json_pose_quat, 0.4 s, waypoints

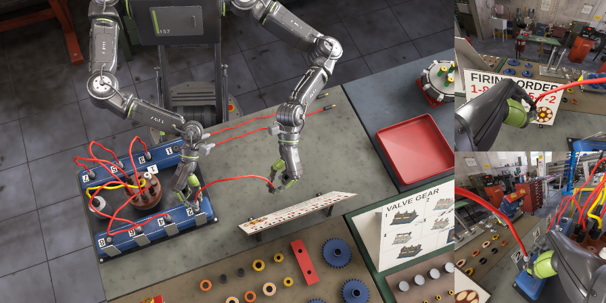R 665 45 133, 58 40 -71, 59 -81 3, 4, tips 14 34 125, 15 61 126, 7 45 62, -10 43 56, -22 42 51. L 644 284 197, 44 -55 -71, -78 -62 0, 2, tips 15 -35 124, 16 -59 126, 7 -45 63, -10 -43 56, -22 -42 50. Base. Camera 1066 130 1458, -40 1 -92, 3 100 0
{"right": {"position": [0.665, 0.045, 0.133], "rotation": [0.107, -0.877, -0.293, -0.365], "gripper": 0.004, "thumb": [0.014, 0.034, 0.125], "index": [0.015, 0.061, 0.126], "middle": [0.007, 0.045, 0.062], "ring": [-0.010, 0.043, 0.056], "little": [-0.022, 0.042, 0.051]}, "left": {"position": [0.644, 0.284, 0.197], "rotation": [0.165, 0.833, -0.402, 0.344], "gripper": 0.002, "thumb": [0.015, -0.035, 0.124], "index": [0.016, -0.059, 0.126], "middle": [0.007, -0.045, 0.063], "ring": [-0.010, -0.043, 0.056], "little": [-0.022, -0.042, 0.050]}, "base": [0.000, 0.000, 0.000]}

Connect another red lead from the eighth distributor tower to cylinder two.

{"right": {"position": [0.665, 0.046, 0.125], "rotation": [0.107, -0.877, -0.294, -0.365], "gripper": 0.000, "thumb": [0.015, 0.046, 0.121], "index": [0.017, 0.050, 0.122], "little": [-0.021, 0.042, 0.051]}, "left": {"gripper": 0.000, "thumb": [0.016, -0.045, 0.121], "index": [0.018, -0.048, 0.123], "ring": [-0.010, -0.043, 0.055], "little": [-0.021, -0.041, 0.051]}}
